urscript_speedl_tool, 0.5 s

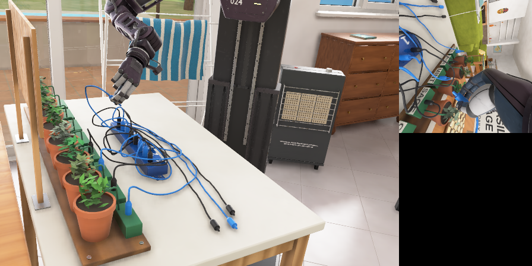R -193 348 974, -60 77 -24, 31 -6 -95, 9, tips 13 29 104, 19 51 104, 5 51 104, -9 36 47, -18 35 42. Base. Camera 536, 4 40 92, 100 -9 0

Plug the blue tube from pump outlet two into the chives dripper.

speedl(in_tool([-0.028, -0.064, 0.029, -0.26, -0.58, -0.18]), a=5)
rq_move(255)
set_thumb([0.000, 0.000, 0.000])
set_index([0.000, 0.000, 0.000])
set_middle([0.000, 0.000, 0.000])
set_ring([0.000, 0.000, 0.000])
set_little([0.000, 0.000, 0.000])
set_base([0.000, 0.000, 0.000])
